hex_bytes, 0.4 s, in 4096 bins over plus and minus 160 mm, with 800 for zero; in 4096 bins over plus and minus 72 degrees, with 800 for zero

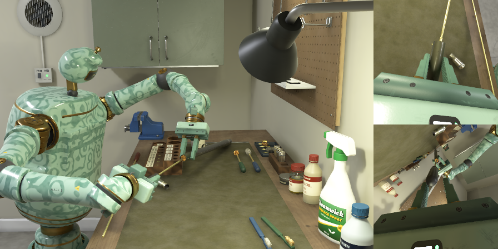R -107 353 1034, 34 12 93, -85 -38 36, 34. L -3 384 1327, -19 78 -60, -95 1 32, 28. Base. Camera 1397, 0 20 98, 100 1 0

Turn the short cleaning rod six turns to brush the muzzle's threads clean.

8037FA8017FC7F97F8F48800800800800800800FFF800800800
